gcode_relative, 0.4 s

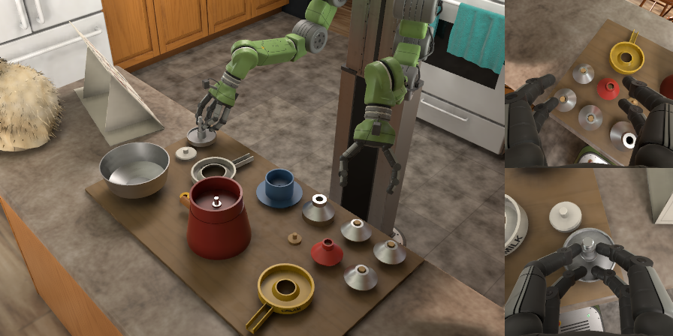R 504 -229 67, 58 -12 -80, -21 -98 0, 17, tips 18 -17 146, 18 17 147, -18 11 146, -18 -11 146. L 556 415 233, 55 33 -77, 51 -86 0, 89, tips 18 53 147, 18 -53 147, -18 -53 147, -18 53 147. Base. Camera 1410 928 1057, -54 -56 -63, -72 70 -1

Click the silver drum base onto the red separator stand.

T1 G91 G1 X0.5 Y0.2 Z-0.2 A0.0 B0.0 C0.0 S14.8
T1 M100 (thumb) 0.0 2.8 -0.9
T1 M100 (index) 0.0 -5.7 -1.9
T1 M100 (middle) 0.0 -6.9 -1.9
T1 M100 (ring) 0.0 6.9 -1.9
T2 G91 G1 X0.0 Y0.0 Z0.0 A0.0 B0.0 C0.0 S89.7
